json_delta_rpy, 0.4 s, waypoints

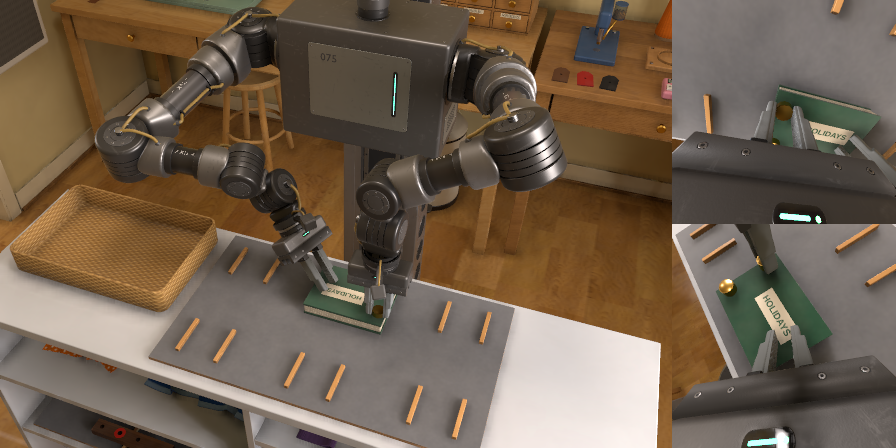R 415 36 51, 23 61 -76, 94 -35 1, 20. L 451 156 56, 0 0 -100, 3 -100 0, 22. Base. Camera 1309 403 1053, -70 -27 -66, -35 94 -1

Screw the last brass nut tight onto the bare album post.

{"right": {"position": {"x": 0.2, "y": -0.1, "z": -3.8}, "rotation": {"roll": -0.5, "pitch": 0.2, "yaw": 0.0}}, "left": {"position": {"x": -1.7, "y": 1.0, "z": -1.1}, "rotation": {"roll": 0.3, "pitch": 0.3, "yaw": -56.5}, "grip": 0.12}}
